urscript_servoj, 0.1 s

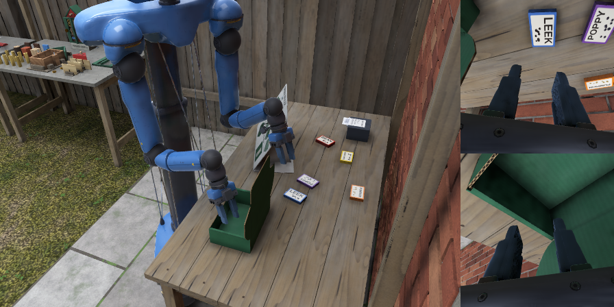R joints -16 3 111 -7 -90 14, 520 -114 124, 42 0 -91, -1 100 0, 39. L joints 3 -6 133 0 -102 -3, 444 235 182, 41 2 -91, 0 100 2, 39. Torso joints 705. Base. Camera 1306 -638 1057, -68 46 -57, 59 81 -4
servoj([-0.2849, 0.0523, 1.9441, -0.1171, -1.5737, 0.2510]) # right
rq_move(149) # right
servoj([0.0598, -0.1104, 2.3244, 0.0078, -1.7888, -0.0553]) # left
rq_move(150) # left
set_torso([0.705])
set_base([0.000, 0.000, 0.0000])

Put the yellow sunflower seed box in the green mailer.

servoj([-0.2841, 0.0536, 1.9414, -0.1165, -1.5728, 0.2505]) # right
servoj([0.0528, 0.0388, 2.1991, -0.0674, -1.8386, -0.1179]) # left
rq_move(134) # left
set_base([0.000, 0.000, 0.0001])
